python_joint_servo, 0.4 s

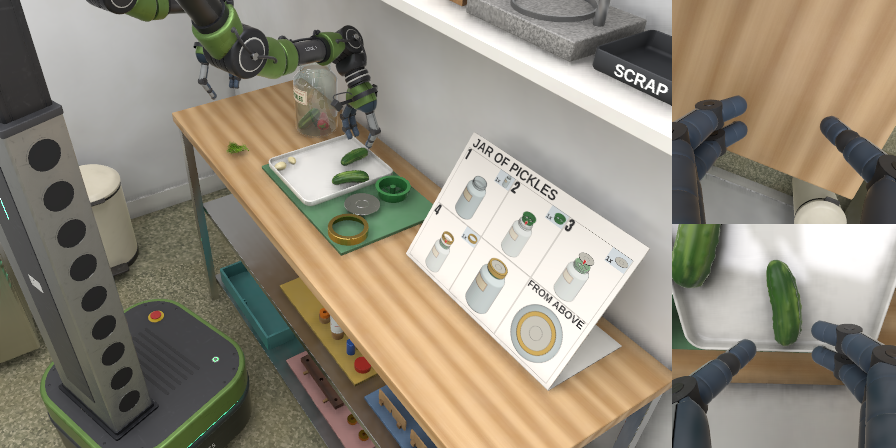R joints 3 25 55 -39 -88 -75, 588 -314 80, 0 0 -100, 23 97 0, 45, tips 0 -32 145, 12 30 147, -12 30 147. L joints 0 30 45 12 -113 -8, 559 165 78, 3 -27 -96, -100 3 -4, 60, tips 0 39 145, 12 -38 147, -12 -38 147. Torso joints 767. Base. Camera -541 -1151 934, 60 49 -63, 63 -78 -1
right.servo_j([0.045, 0.432, 0.955, -0.687, -1.542, -1.311])
right.gripper.move(0.045)
right.move_thumb(0.000, -0.032, 0.145)
right.move_index(0.012, 0.030, 0.147)
right.move_middle(-0.012, 0.030, 0.147)
left.servo_j([0.005, 0.517, 0.793, 0.202, -1.979, -0.131])
left.gripper.move(0.060)
left.move_thumb(0.000, 0.039, 0.145)
left.move_index(0.012, -0.038, 0.147)
left.move_middle(-0.012, -0.038, 0.147)
torso.move(0.767)
base.move(0.000, 0.000, 0.000)

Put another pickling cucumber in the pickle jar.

right.servo_j([0.043, 0.528, 0.668, -0.671, -1.457, -1.113])
right.gripper.move(0.046)
right.move_thumb(0.000, -0.033, 0.145)
right.move_index(0.012, 0.031, 0.146)
left.gripper.move(0.061)
